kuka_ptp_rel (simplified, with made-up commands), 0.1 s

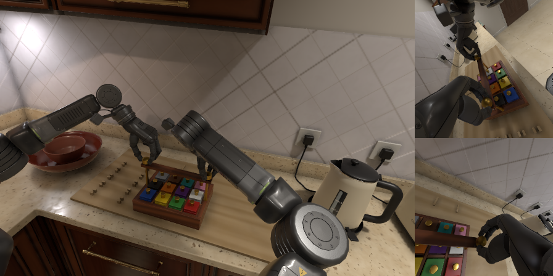R joints 105 26 -79 90 64 -103 80, 555 -116 170, 0 0 -100, 92 -39 0, 16, tips 14 31 124, 24 63 125, 6 61 125, -10 42 56, -22 42 51. L joints 101 29 -73 66 113 -84 -41, 557 100 169, 1 0 -100, -14 99 0, 16, tips 17 -32 124, 24 -64 126, 6 -62 125, -10 -43 56, -22 -42 51. Torso joints 274. Base. Camera 46 -227 588, 85 20 -49, 28 -96 8

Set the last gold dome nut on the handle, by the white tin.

R: GRIP(1.0)
L: PTP_REL {A1 -0.01, A2 -0.47, A3 0.15, A4 -0.97, A5 0.29, A6 -0.84, A7 -1.14}
L: GRIP(0.7)
L: SET_thumb({thumb_x -1.5, thumb_y 0.6, thumb_z 0.7})
L: SET_index({index_x -0.8, index_y 1.3, index_z 0.1})
